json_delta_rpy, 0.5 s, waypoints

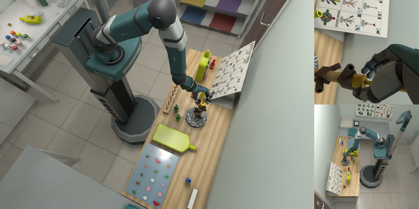R 582 33 259, 42 -44 -79, 71 71 -2, 33, tips 15 23 125, 21 71 125, 4 71 125. Base. Camera 550 -421 1163, -21 35 -91, 91 41 -6

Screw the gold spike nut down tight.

{"arm": {"position": {"x": -2.0, "y": 0.1, "z": -2.6}, "rotation": {"roll": -8.4, "pitch": -9.0, "yaw": 7.9}, "thumb": {"thumb_x": -0.2, "thumb_y": -0.3, "thumb_z": 0.0}, "middle": {"middle_x": 0.0, "middle_y": -0.4, "middle_z": 0.0}}}
